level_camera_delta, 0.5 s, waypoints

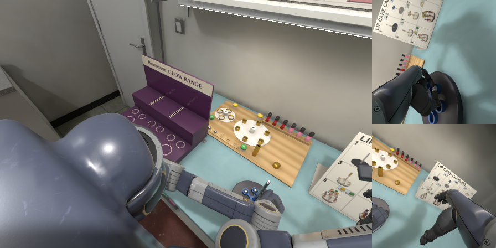R 420 411 112, 0 100 0, 77 0 63, 96, tips 15 -12 123, 21 106 124, 4 106 125, -13 107 122, -28 104 102. L 288 661 197, -11 94 32, -95 0 -32, 5, tips 17 -33 106, 18 -60 107, 7 -45 63, -10 -43 57, -21 -41 51. Base. Head 51 46. Camera 686, 0 72 70, 100 0 0

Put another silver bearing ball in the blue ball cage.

R500500500500500500500 L501490501500500500510t500508500i499492500m500500502r500501501l500501501
